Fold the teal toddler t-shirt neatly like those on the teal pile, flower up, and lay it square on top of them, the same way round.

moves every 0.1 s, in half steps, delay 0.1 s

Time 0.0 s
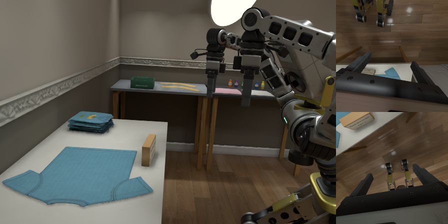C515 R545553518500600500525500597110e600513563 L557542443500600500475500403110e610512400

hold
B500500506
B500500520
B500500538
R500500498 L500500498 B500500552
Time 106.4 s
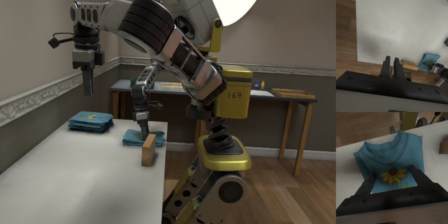C515 R482616553519598500499500400092e492533616 L445544447500599510501490599012e490497385

R530500503499500492500
R530500503501500492500
R528500502501500494500
R526500500501500494500
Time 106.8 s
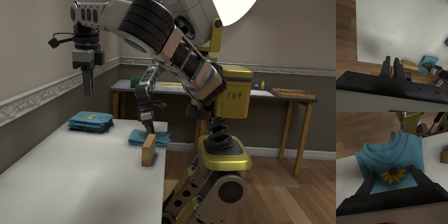C515 R489615553524597500499500400092e494534617 L445544447500599510501490599012e490497385

R524500500499500494500
R522500500499500494500
R520500500501500494500
R518500500501500494500
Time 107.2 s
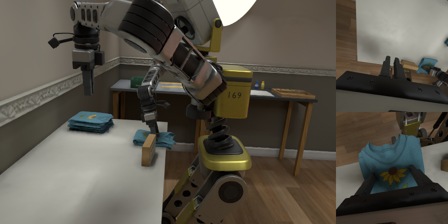C515 R494615553528596500499500400092e495534617 L445544447500599510501490599012e490497385

R512500499
hold
hold
hold
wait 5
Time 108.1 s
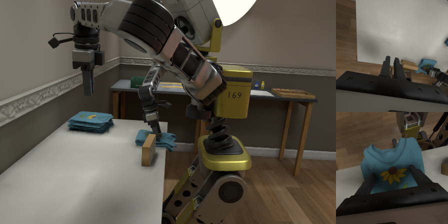C515 R495615553530596500499500400092e495535618 L445544447500599510501490599012e490497385

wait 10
R500500500
R498492500
R496482500
R490470501
R482458502
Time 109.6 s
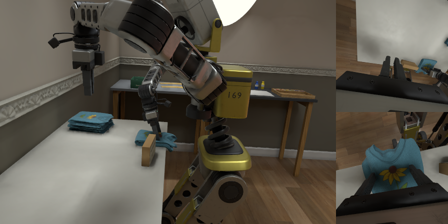C515 R494611553529596500499500400092e496533618 L445544447500599510501490599012e490497385

R473446506500498504500
R467436507501500510500
R461434509501500512500
R457438510501500514500
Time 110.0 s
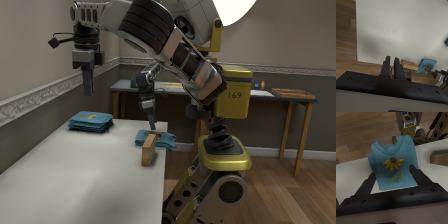C515 R487598555524597500499500400092e500529620 L445544447500599510501490599012e490497385

R459446513501500514500
R467456511499500512500
R479474506
R494492503500500502500
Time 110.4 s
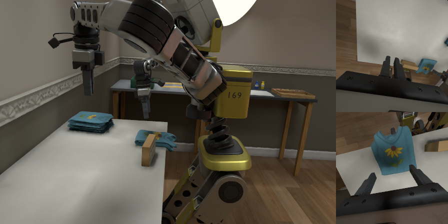C515 R480589557515599500499500400092e504526621 L445544447500599510501490599012e490497385

hold
hold
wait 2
B497500500
B490500500
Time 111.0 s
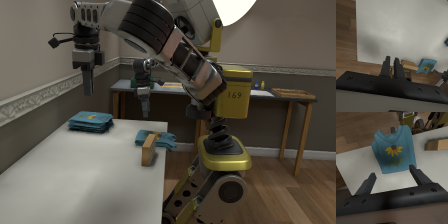C515 R480589557515599500499500400092e504527621 L445544447500599510501490599012e491497385

B479500500
B468500500
B458500500
B449500500
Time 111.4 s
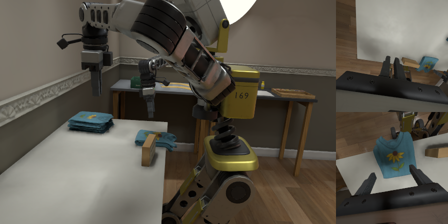C515 R491589557515599500499500400092e517527621 L456544447500599510501490599012e503497386

B443500500
B438500500
B435500500
B434500500
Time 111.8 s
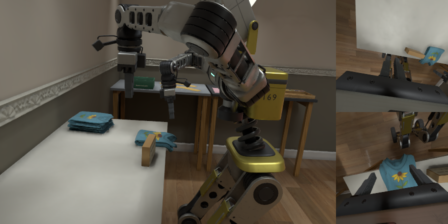C515 R516589557515599500499500400092e544527621 L481544447500599510501490599012e530497386

B436500500
B439500500
R498500500 B443500500
B449500500
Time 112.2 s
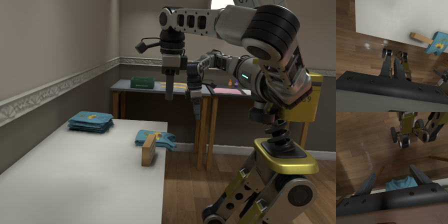C515 R544589557515599500499500400092e571527621 L509544448500599510501490599012e557497386

B457500500
B467500500
B477500500
B488500500
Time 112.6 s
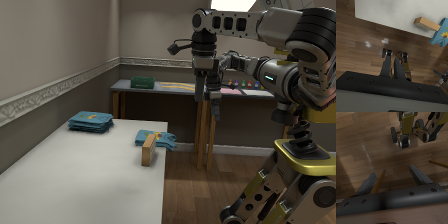C515 R562589557515599500499500400092e587527622 L527544448500599510501490599012e573497386

B497500496
B501500486
B501500471
L500498502 B500500456
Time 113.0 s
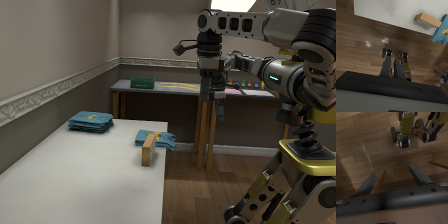C515 R565589559515599499496500400092e593527623 L527544450500599510503490599012e569497388

B499500444
R502500500 L500500502500502500500 B499500436
R502500500 B500500431
B500500430
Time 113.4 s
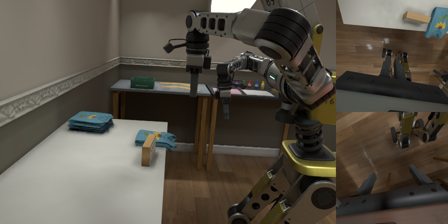C515 R578589568515599497479500402092e618527627 L521544468502599510522490597012e550497401

B500500433
L500500500 B500500439
B500500449
B500500462
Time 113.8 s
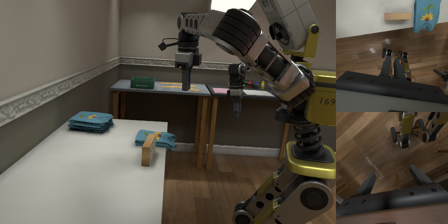C515 R594589577514599494458500409092e642527626 L517544491504599509542490590012e533496416

B500500476
L500500498
R498500500 L500500496
hold
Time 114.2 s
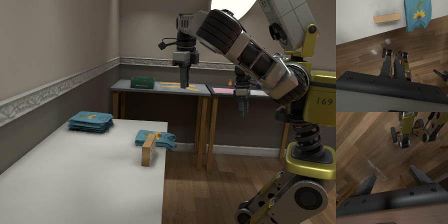C515 R598589578513599493455500411092e648527625 L517544496505599509546490588012e530497420

hold
L500500502
hold
hold
